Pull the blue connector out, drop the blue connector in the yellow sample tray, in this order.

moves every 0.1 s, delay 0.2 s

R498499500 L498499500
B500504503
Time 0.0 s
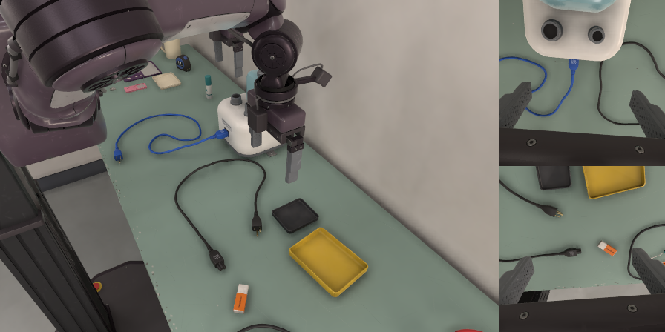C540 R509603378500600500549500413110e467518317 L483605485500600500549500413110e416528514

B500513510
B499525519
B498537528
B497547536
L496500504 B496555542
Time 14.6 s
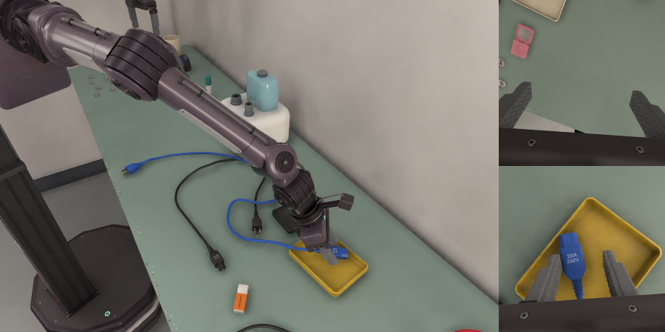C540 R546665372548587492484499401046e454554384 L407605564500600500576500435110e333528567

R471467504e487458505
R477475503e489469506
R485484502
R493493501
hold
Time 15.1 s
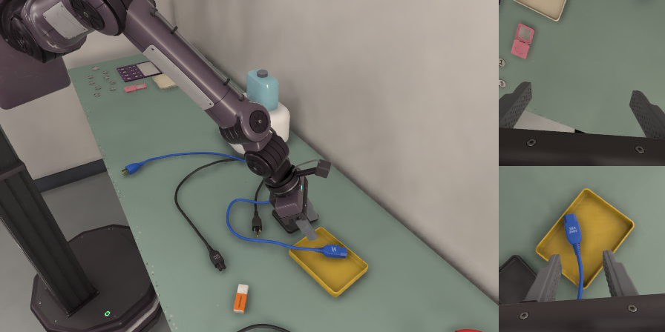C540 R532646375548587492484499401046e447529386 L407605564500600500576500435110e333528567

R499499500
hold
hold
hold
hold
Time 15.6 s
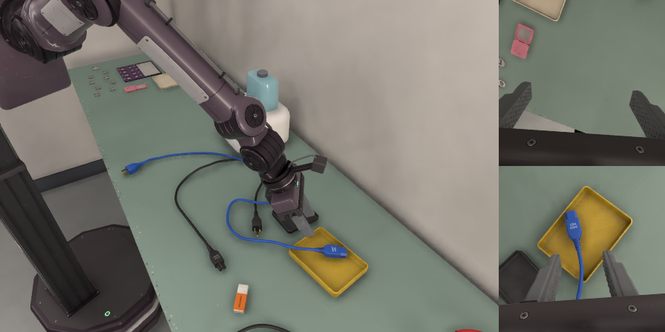C540 R531645375548587492484500401046e446527386 L407605564500600500576500435110e333528567

hold
hold
hold
hold
hold
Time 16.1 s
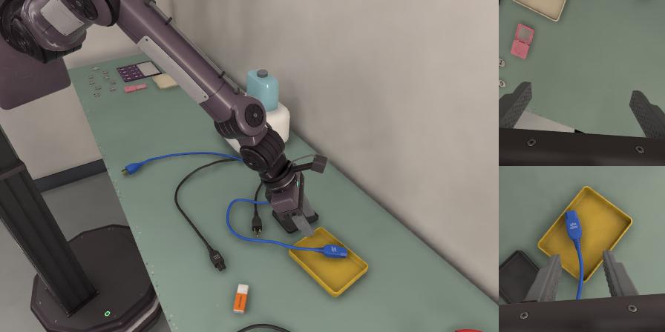C540 R531645375548587492484500401046e446527386 L407605564500600500576500435110e333528567

hold
hold
hold
hold
hold
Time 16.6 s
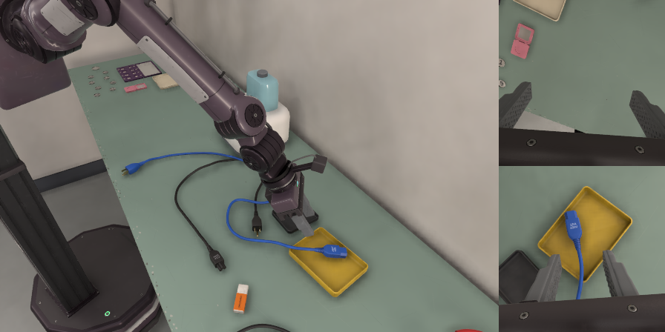C540 R531645375548587492484500401046e446527386 L407605564500600500576500435110e333528567

done
